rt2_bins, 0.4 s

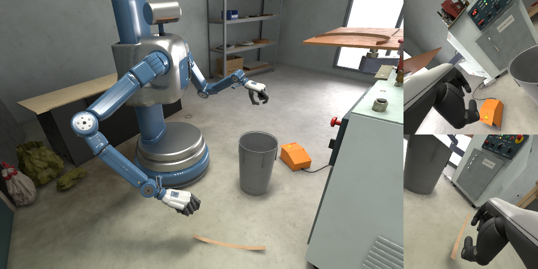R 338 -623 214, 31 9 -95, 95 7 32, 21, tips 24 37 155, 24 97 157, 9 62 105, -14 57 94, -30 55 84. L 695 168 529, 36 -5 -93, -86 37 -36, 11, tips 25 -43 155, 25 -90 157, 9 -62 105, -14 -57 94, -30 -56 84. Camera 634 -1419 1204, -22 83 -51, 97 22 -5

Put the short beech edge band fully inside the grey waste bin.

0 115 102 68 120 123 116 217 128 128 128 128 128 128 128 128 128 128 128 128 128 128 128 128 128 128 128 128 128 234 128 128 128 128 128 128 128 128 128 128 128 128 128 128 128
